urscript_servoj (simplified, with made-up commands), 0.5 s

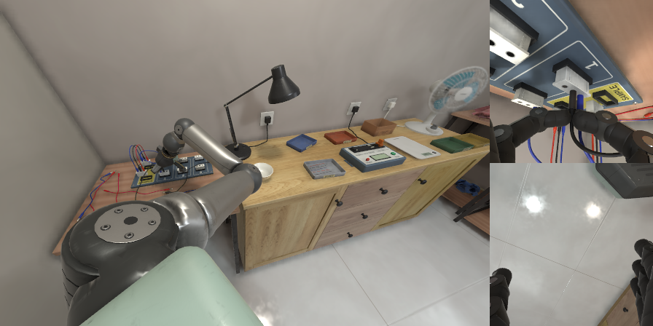R joints -9 107 -8 135 -66 1 45, 322 -411 -6, 0 0 -100, 0 100 0, 126, tips 0 -75 145, 23 74 147, 0 74 147, -23 74 147. L joints 65 10 75 104 73 -19 -172, 257 763 54, -19 60 -78, -95 -31 -1, 1, tips 0 10 128, 23 -96 135, 0 -8 130, -23 -97 134. Torso joints 602. Base. Head 45 38. Camera 114 60 551, 55 56 -62, 71 -71 0
right: servoj([-0.1541, 1.8690, -0.1353, 2.3508, -1.1557, 0.0104, 0.7848])
right: rq_move(0)
right: set_thumb([0.000, -0.075, 0.145])
right: set_index([0.023, 0.074, 0.147])
right: set_middle([0.000, 0.074, 0.147])
right: set_ring([-0.023, 0.074, 0.147])
left: servoj([1.1372, 0.1669, 1.3158, 1.8079, 1.2684, -0.3395, -2.9973])
left: rq_move(253)
left: set_thumb([0.000, 0.010, 0.128])
left: set_index([0.023, -0.096, 0.135])
left: set_middle([0.000, -0.008, 0.130])
left: set_ring([-0.023, -0.097, 0.134])
set_torso([0.602])
set_base([0.000, 0.000, 0.0000])
set_head([0.7859, 0.6645])

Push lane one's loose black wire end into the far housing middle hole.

right: servoj([-0.1520, 1.8684, -0.1383, 2.3519, -1.1550, 0.0085, 0.7849])
left: servoj([1.3021, 0.0750, 1.3246, 1.9274, 1.2649, -0.1859, -2.9262])
left: rq_move(224)
left: set_thumb([0.000, 0.017, 0.129])
left: set_index([0.023, -0.103, 0.129])
left: set_middle([0.000, -0.016, 0.130])
left: set_ring([-0.023, -0.102, 0.129])
set_base([0.000, 0.000, -0.0001])
